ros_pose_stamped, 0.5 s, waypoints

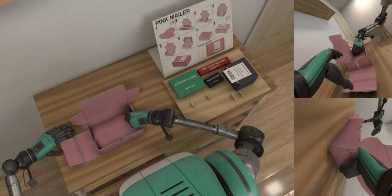R 503 -93 821, 73 -4 -69, 2 100 -4, 6, tips 12 36 123, 21 56 124, 5 56 124, -13 56 121, -27 58 109. L 484 218 905, 8 -64 -77, -25 73 -63, 96, tips 15 12 123, 21 -106 124, 4 -106 125, -12 -107 121, -28 -104 102. Base. Camera 38 93 2004, 39 -21 -90, -46 -89 1
right_pose: {position: {x: 0.5026, y: -0.0929, z: 0.8210}, orientation: {x: 0.001, y: 0.919, z: -0.024, w: 0.395}}
right_gripper: {position: 0.0056}
right_thumb: {thumb_x: 0.0117, thumb_y: 0.0358, thumb_z: 0.1229}
right_index: {index_x: 0.0211, index_y: 0.0563, index_z: 0.1236}
right_middle: {middle_x: 0.0045, middle_y: 0.0564, middle_z: 0.1237}
right_ring: {ring_x: -0.0126, ring_y: 0.0560, ring_z: 0.1212}
right_little: {little_x: -0.0271, little_y: 0.0579, little_z: 0.1092}
left_pose: {position: {x: 0.4840, y: 0.2181, z: 0.9051}, orientation: {x: 0.132, y: -0.930, z: 0.342, w: 0.006}}
left_gripper: {position: 0.0960}
left_thumb: {thumb_x: 0.0153, thumb_y: 0.0125, thumb_z: 0.1227}
left_index: {index_x: 0.0211, index_y: -0.1057, index_z: 0.1240}
left_middle: {middle_x: 0.0041, middle_y: -0.1062, middle_z: 0.1252}
left_ring: {ring_x: -0.0125, ring_y: -0.1072, ring_z: 0.1211}
left_little: {little_x: -0.0276, little_y: -0.1041, little_z: 0.1023}
base: {forward: 0.0000, left: 0.0000, turn_left: 0.000}

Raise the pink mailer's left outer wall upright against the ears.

right_pose: {position: {x: 0.5040, y: -0.0934, z: 0.8076}, orientation: {x: -0.001, y: 0.914, z: -0.026, w: 0.405}}
right_gripper: {position: 0.0000}
right_thumb: {thumb_x: 0.0167, thumb_y: 0.0493, thumb_z: 0.1187}
right_index: {index_x: 0.0210, index_y: 0.0542, index_z: 0.1222}
right_middle: {middle_x: 0.0046, middle_y: 0.0549, middle_z: 0.1231}
right_ring: {ring_x: -0.0118, ring_y: 0.0542, ring_z: 0.1203}
right_little: {little_x: -0.0271, little_y: 0.0579, little_z: 0.1093}
left_pose: {position: {x: 0.4865, y: 0.2245, z: 0.8869}, orientation: {x: 0.034, y: -0.952, z: 0.289, w: -0.099}}
left_thumb: {thumb_x: 0.0153, thumb_y: 0.0126, thumb_z: 0.1227}
left_index: {index_x: 0.0211, index_y: -0.1060, index_z: 0.1247}
left_ring: {ring_x: -0.0125, ring_y: -0.1071, ring_z: 0.1211}
left_little: {little_x: -0.0276, little_y: -0.1041, little_z: 0.1025}
base: {forward: 0.0001, left: 0.0000, turn_left: 0.000}
